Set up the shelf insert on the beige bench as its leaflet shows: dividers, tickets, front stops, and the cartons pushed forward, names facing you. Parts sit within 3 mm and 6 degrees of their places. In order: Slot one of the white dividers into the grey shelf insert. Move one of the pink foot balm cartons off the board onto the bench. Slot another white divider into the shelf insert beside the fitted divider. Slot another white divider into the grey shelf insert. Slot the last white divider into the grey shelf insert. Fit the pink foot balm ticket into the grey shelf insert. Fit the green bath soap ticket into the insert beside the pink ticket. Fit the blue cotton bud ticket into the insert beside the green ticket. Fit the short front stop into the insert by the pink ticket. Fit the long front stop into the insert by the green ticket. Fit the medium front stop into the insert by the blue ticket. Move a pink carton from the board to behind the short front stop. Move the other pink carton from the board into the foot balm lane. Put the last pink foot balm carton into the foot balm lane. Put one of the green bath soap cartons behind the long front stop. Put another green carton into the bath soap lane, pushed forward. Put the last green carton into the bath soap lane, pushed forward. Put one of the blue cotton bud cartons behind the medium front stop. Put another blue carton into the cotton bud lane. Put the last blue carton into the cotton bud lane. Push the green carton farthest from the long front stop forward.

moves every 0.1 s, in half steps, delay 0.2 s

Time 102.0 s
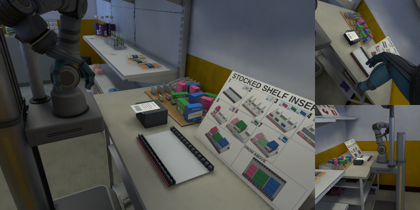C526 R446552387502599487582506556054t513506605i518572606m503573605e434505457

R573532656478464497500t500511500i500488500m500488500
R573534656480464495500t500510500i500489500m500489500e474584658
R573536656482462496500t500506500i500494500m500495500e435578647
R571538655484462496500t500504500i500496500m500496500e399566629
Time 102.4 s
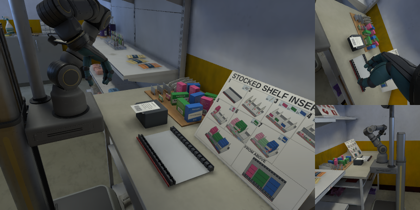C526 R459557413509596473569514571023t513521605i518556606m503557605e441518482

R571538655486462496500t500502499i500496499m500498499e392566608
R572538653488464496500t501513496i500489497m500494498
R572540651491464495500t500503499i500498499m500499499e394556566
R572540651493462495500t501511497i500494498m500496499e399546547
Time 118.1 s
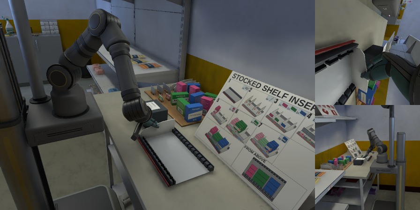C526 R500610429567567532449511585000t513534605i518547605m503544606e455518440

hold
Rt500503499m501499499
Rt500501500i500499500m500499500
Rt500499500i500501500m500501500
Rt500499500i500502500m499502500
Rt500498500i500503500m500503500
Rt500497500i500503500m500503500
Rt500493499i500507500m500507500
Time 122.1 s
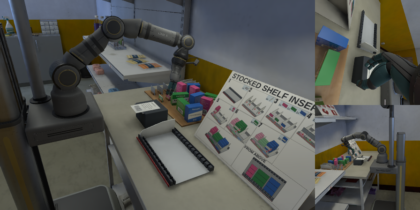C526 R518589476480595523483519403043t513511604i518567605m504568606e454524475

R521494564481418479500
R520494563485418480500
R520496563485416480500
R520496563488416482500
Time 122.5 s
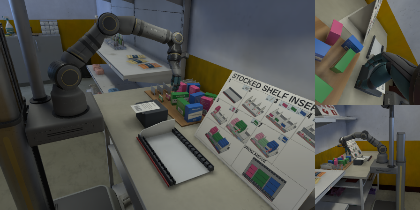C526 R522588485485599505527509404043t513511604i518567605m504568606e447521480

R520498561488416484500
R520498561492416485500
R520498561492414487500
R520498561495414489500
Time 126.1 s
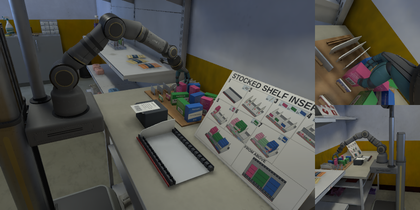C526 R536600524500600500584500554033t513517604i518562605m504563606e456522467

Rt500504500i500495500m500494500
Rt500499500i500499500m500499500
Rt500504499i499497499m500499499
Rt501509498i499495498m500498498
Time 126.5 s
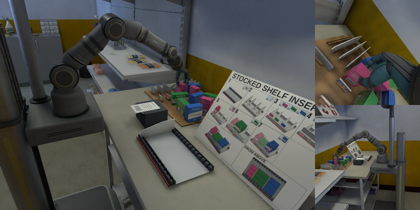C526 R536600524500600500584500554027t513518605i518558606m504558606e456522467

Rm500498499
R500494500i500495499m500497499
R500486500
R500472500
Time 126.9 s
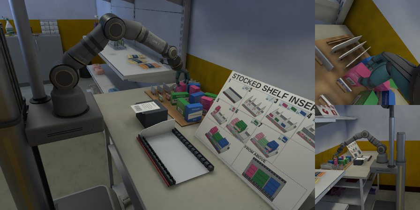C526 R536600524500600500584500554026t513519604i518558605m504558605e456522467

R498444498500498500500
R490416497500492500500
R473392490500474500500
R452382485500454500500
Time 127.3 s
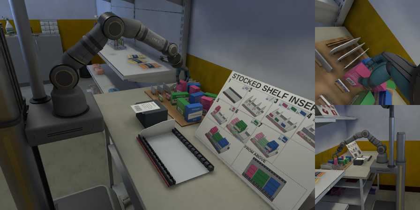C526 R535591524500600500583500555026t513519604i518558605m504558605e454520466

R432400479500434500500
R419426475500420500500
R411458474500414500500
R409480473500412502500
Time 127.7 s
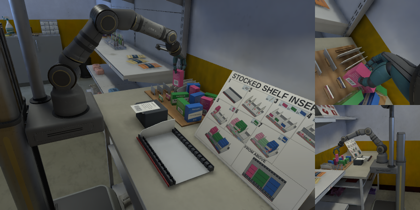C526 R527578521500600500566500575026t513519604i518558605m504558605e450513455

R409498473500410502500
R409512473500410502500
R409524473502410502500
R407532473502410502500
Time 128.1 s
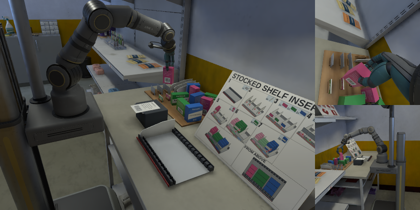C526 R513576517501600499525501597026t513519604i518558605m504558605e448512446

R407540471502410502500
R407546471500410502500t499508499
R407556471500410502500
R409562473500412502500
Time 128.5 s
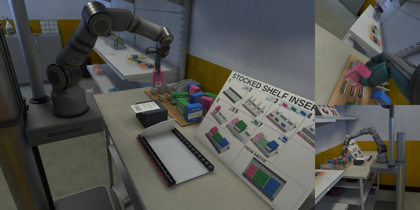C526 R499582513501600500478501597026t513519604i518558605m504558605e450514440

R415572474500418502500
R424574477500428502500
R448558485500450502500
hold
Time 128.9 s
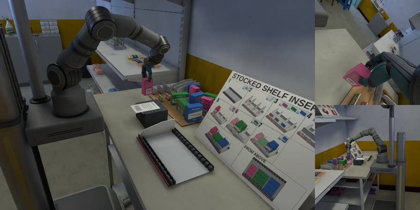C526 R484593509501600500435501576026t512519605i518557605m504558605e454518437

R488514496
hold
Rt502508498
hold
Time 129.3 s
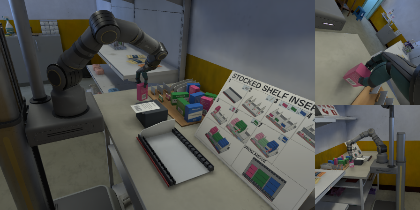C526 R482596508500600500429500570026t512519605i518557605m504558605e456519437

hold
R500512500496498497500
R500526502494498497500
R499532504494498497500
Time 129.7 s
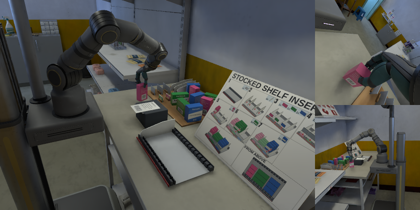C526 R482597508500600499429501570026t513519604i518558605m504558605e456520437

R500528502
R500520500
R500514500t500506499i500496499m500498500
Rt500502500i500499500m500499500
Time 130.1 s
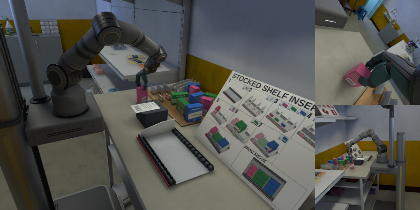C526 R482601508501600497428503570026t513519604i518558605m504558605e457521439

Rt500499500i500501500m500501500
Rt500499500i500502500
Rt500498500i500502500m500503500
Rt500498500i500503500m500503500
Rt500494500i500506500m500507500
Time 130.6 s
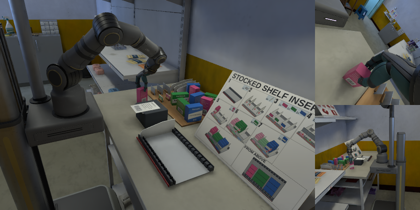C526 R482602508502600497428503570029t513517604i518559605m504559605e458521439

Ri500506500
Ri500505500
Rt500499500m500502500
hold
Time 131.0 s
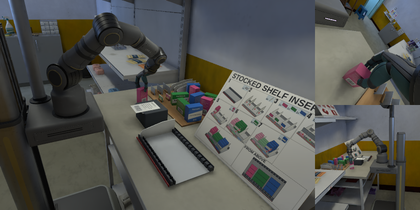C526 R482602508502600497428503570040t513513604i518565605m504565605e458521439

hold
R500498498
R502494500
R502478500
R504462503
R520454517507504495500
R542454534514508488500t500503500i500497500m500497500
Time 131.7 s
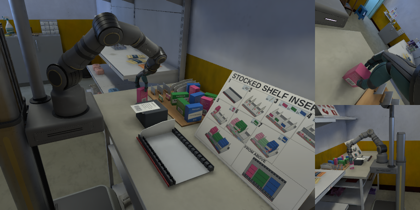C526 R482601509501600497428503569042t513512604i518566605m504566605e457520439

R571464558521512479500t500509500i500492500m500492500
R592474577528516472500t500512500i500488500m500488500
R609486590531518466500t500511500i500489500m500489500
R616494597533520464500t500504499i500498499m500499499
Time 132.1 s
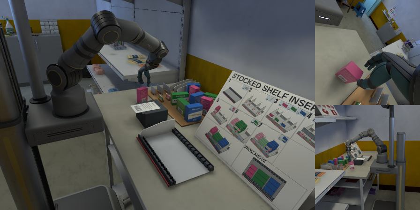C526 R488594514508600503431503573033t513516605i518562605m504562605e458521440

R620500599534522460500t500499500i500498500m500498500
R619506601534522458500t500498500
R619510601532522458500t500503500i500496500m500497500
R619514601530522456500t500501500i500498500m500498500
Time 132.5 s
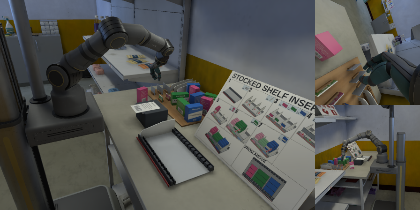C526 R509593531530593520441502581020t513522604i518555605m504555605e463527446

R617520601530522458500t500501500
R612526596528522457500t500505499i500497499m500498499
R597534584524518461500t501500500i499500500m500499500
R581540570519516466500t500504499i500497499
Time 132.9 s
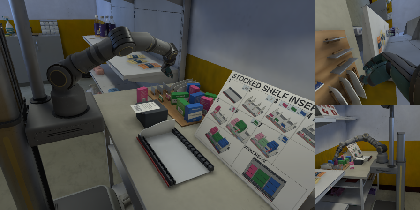C526 R525595545549583528449501586017t513524604i518553605m504553605e469537454

R554534546t501506498i500496499m500498499
Rm500498499
Rt500498501i500502501m499500500
Rt500499501i500501501m500500501
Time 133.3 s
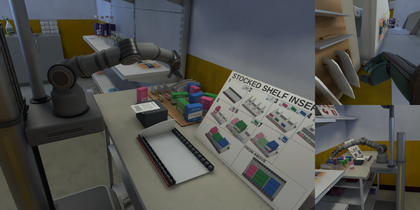C526 R538600556563571531456500590009t513529603i518549604m504552605e471547462

Rt500502500i500499500m500499500
R500500500500500498500t499498501i500502500m500501500
Rm500501500
hold
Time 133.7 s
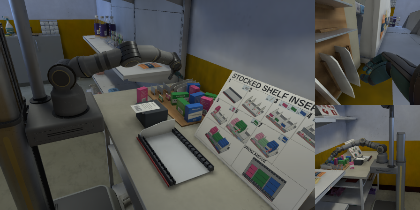C526 R539601557565570531457500590008t513530603i518549605m503551605e472547462

hold
Rt500499500
hold
R500508498
R500526498502502500500
R500540498
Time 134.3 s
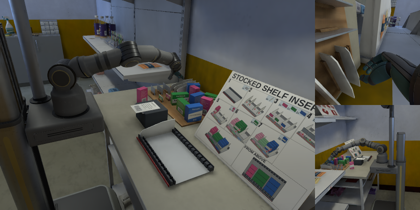C526 R539601557565569531457500590013t513526604i518552605m503552605e472547462

R500544498
R500538498t500505500i500496500m500496500
R500526498
R500516498m500496500
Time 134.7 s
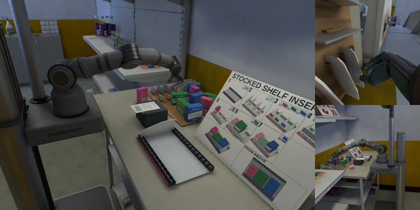C526 R539607557565569531457500591013t513527604i518552605m503552605e473550462

Rt500504500i500496500m500495500
Rt500504500i500496500
Rt500504500i500496500m500495500
Rt500505500i500495500m500495500
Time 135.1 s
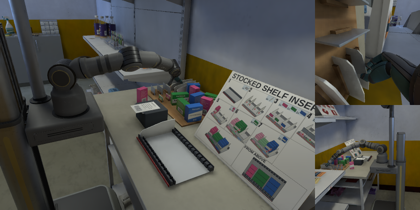C526 R539609556565569531457500591003t513531604i518548605m503547605e473552462

Rt500502500i500499500m500499500
Rt501504498i500499499m500500499
hold
R500498500
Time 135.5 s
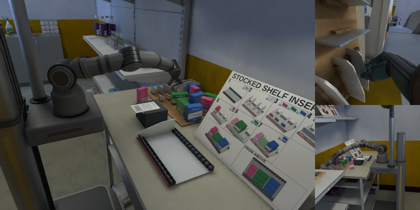C526 R539609556565569531457500591000t512532605i518545606m503545606e473552462

R500494500t500503499m500499499
R500486500
R500476500
R500466498
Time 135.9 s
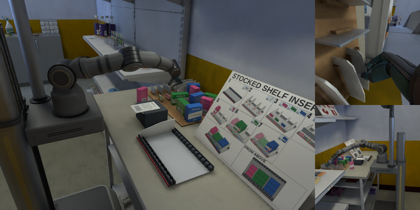C526 R539609557565569531457500591000t513533604i518546605m503546605e473551462

R499450494
R498428488
R493408467
R487394436
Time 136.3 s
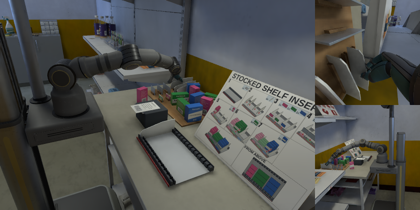C526 R539604556565569531458500591000t513533604i518546605m503546605e472547461

R479398400502500500500
R473410371
R468430352
R465450342500500498500
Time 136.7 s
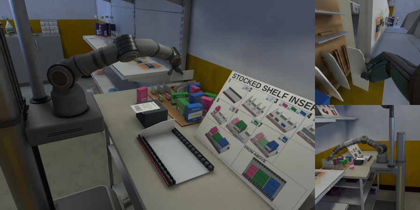C526 R537588547565569531458499591000t513533604i518546605m503546605e468535449

R464466338
R462478335
R463486333
R461494331500498500500
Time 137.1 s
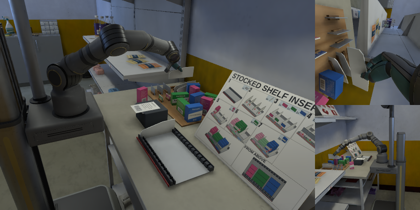C526 R531580523566568531458499591000t513533604i518546605m503546605e460528427

R463500331500498498500
R463506331
R463510331
R463514331502500498500
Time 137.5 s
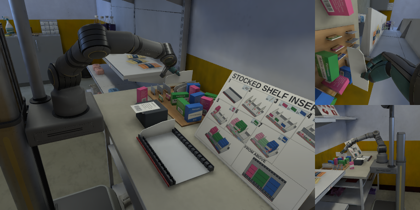C526 R526579497567568532458500591000t513533604i518546605m503546605e447529409

R463518333
R465522334
R465528334500498498500
R465532334
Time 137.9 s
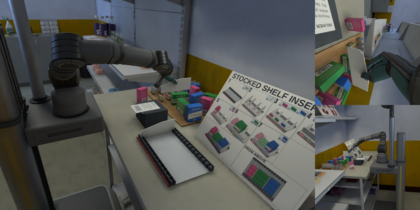C526 R520581472567566532458499591000t513533604i518546605m503546605e432534395

R464536336
R464542336500500498500
R464548339
R465554344
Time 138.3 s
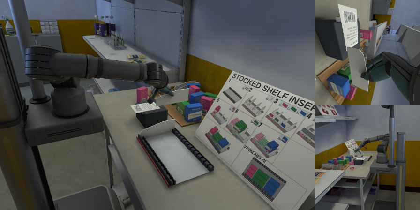C526 R514586446568566533457500590000t513533604i518546605m503546605e420541388

R469562360
R474568383500500500500
R481564417
R489544450
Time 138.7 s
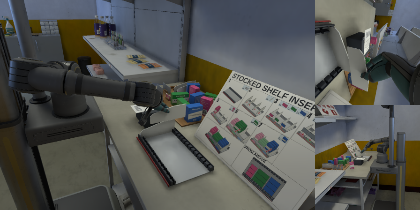C526 R509594423569565533457500590000t513533604i518546605m503546605e413548385

R497522479500500500500
hold
hold
R502500500
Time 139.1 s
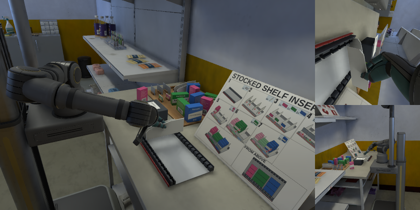C526 R507601415569565533457499590000t513533604i518546605m503546605e412552385

hold
R500502500500498500500
R500506500498496498500
R500512500499492496500
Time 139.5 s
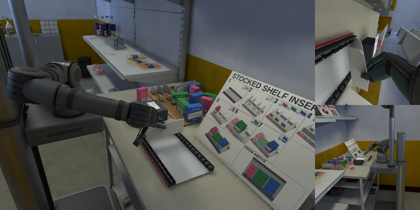C526 R507601415569565533457499590000t513533604i518546605m503546605e412552385

R502514500497490495500
R502516500497490495500
R502516500
R500514502
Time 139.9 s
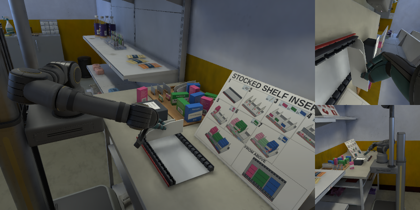C526 R507603415569564535454501589000t513533604i518546605m503546605e413553384

R500512502
R498510502
R498510502500502500500
R496508499
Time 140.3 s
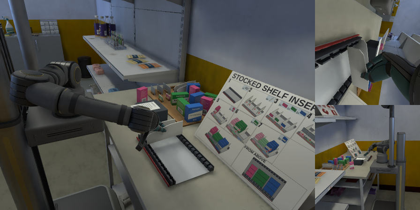C526 R507605415568563536452502588000t513533604i518546605m503546605e414554384

R498508500498500502500
R502506500497498504500
R504508503497498508500
R506510503497500510500
